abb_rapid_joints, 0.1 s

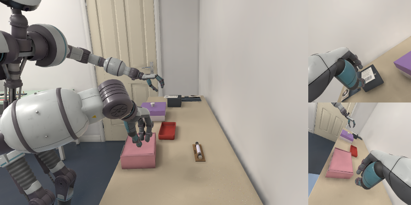R joints 66 47 -46 95 96 -66 -48, 707 -175 959, 4 17 -98, 21 96 17, 13, tips 21 41 153, 30 75 154, 6 75 154. L joints -43 72 41 92 4 7 73, 558 780 935, 54 4 -84, -84 -5 -54, 36, tips 22 -30 153, 34 -86 155, 9 -86 154. Torso joints 506. Base. Camera 932 -795 1295, -25 92 -29, 97 24 -6
T_ROB_R: MoveAbsJ [65.9,47.4,-46.4,94.7,96.2,-66.3,-48.1], vmax, fine, tool0;
T_ROB_R: g_MoveTo 13.4;
T_ROB_R: Set_thumb [21.4,41.2,153.3];
T_ROB_R: Set_index [29.8,74.9,154.5];
T_ROB_R: Set_middle [6.0,75.1,154.4];
T_ROB_L: MoveAbsJ [-43.1,71.8,40.9,91.5,4.2,7.2,73.2], vmax, fine, tool0;
T_ROB_L: g_MoveTo 36.0;
T_ROB_L: Set_thumb [21.6,-29.6,153.4];
T_ROB_L: Set_index [33.6,-85.9,154.6];
T_ROB_L: Set_middle [8.9,-86.2,154.5];
Set_torso [506.3];
Set_base [0.0,0.0,0.0];

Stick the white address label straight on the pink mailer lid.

T_ROB_R: g_MoveTo 13.3;
T_ROB_R: Set_thumb [21.3,41.4,153.3];
T_ROB_R: Set_index [29.8,74.2,154.6];
T_ROB_R: Set_middle [6.0,75.2,154.4];
T_ROB_L: MoveAbsJ [-40.8,71.1,39.2,91.1,4.1,7.7,72.4], vmax, fine, tool0;
T_ROB_L: g_MoveTo 35.8;
T_ROB_L: Set_thumb [21.6,-30.1,152.9];
T_ROB_L: Set_index [33.6,-86.0,154.6];
T_ROB_L: Set_middle [8.8,-86.2,154.4];
